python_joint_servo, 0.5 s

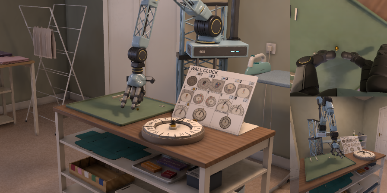R joints 53 47 1 114 0 17 -25, 421 -468 47, 2 -1 -100, 88 -47 3, 14, tips 0 -20 158, 30 123 159, 0 17 160, -30 124 157. Torso joints 621. Base. Camera 2711 -592 708, -96 7 -26, 7 100 0
arm.servo_j([0.932, 0.827, 0.017, 1.990, -0.003, 0.301, -0.433])
arm.gripper.move(0.014)
arm.move_thumb(0.000, -0.020, 0.158)
arm.move_index(0.030, 0.123, 0.159)
arm.move_middle(0.000, 0.017, 0.160)
arm.move_ring(-0.030, 0.124, 0.157)
torso.move(0.621)
base.move(0.000, 0.000, 0.000)

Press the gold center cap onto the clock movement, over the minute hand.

arm.servo_j([0.929, 0.836, 0.009, 1.993, -0.006, 0.291, -0.432])
arm.move_index(0.030, 0.125, 0.156)
arm.move_ring(-0.030, 0.125, 0.157)
